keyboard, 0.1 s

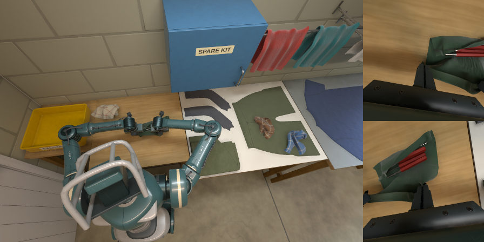R -116 1004 482, -2 97 23, 100 0 9, 3. L -280 1009 475, -4 98 22, 99 1 10, 2. Base. Camera 1080, 2 87 49, 100 -2 0

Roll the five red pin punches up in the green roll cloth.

R> f9 s13 i3 x2 L> f9 s7 i3 x2
